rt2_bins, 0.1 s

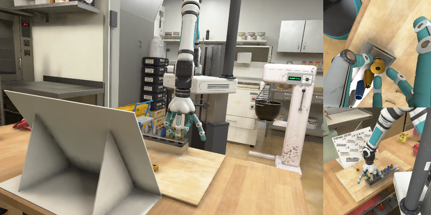R 333 353 89, 0 0 -100, 98 21 0, 37, tips 0 -27 146, 95 -31 142, 16 21 147, -15 21 146, -99 -32 141. Base. Camera 830 1071 361, -48 -85 -19, -87 48 6

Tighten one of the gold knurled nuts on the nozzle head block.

0 136 124 128 128 128 128 166 128 127 128 129 128 127 129 129 128 127 129 128 126 128 127 128 128 128
